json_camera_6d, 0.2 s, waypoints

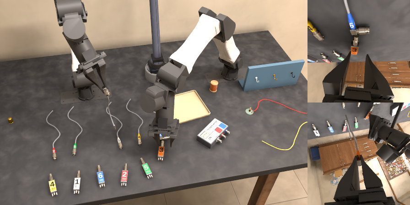R -149 -41 1019, 49 87 9, 84 -50 21, 10. L 38 135 1130, -3 96 27, 99 7 -15, 38. Camera 939, 0 -70 -71
{"right": {"position": [-0.149, -0.041, 1.019], "rotation": [-0.224, 0.028, 0.974, 0.843, -0.495, 0.208], "gripper": 0.010}, "left": {"position": [0.038, 0.135, 1.130], "rotation": [0.163, -0.267, 0.950, 0.986, 0.073, -0.148], "gripper": 0.038}}

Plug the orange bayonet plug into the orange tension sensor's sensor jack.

{"right": {"position": [-0.149, -0.040, 1.019], "rotation": [-0.225, 0.029, 0.974, 0.844, -0.494, 0.210], "gripper": 0.000}, "left": {"position": [0.038, 0.135, 1.130], "rotation": [0.165, -0.267, 0.949, 0.986, 0.075, -0.150], "gripper": 0.038}}
